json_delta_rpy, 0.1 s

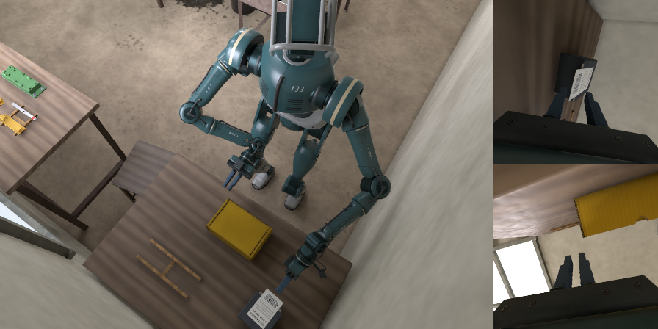R 452 -29 910, 98 -4 -21, 5 100 3, 13. L 660 358 903, 86 -10 -50, 50 -5 86, 34. Base. Camera 830 361 2227, -34 -26 -90, -56 83 -2

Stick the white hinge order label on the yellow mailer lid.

{"left": {"position": {"x": 7.9, "y": -1.0, "z": -5.0}}}
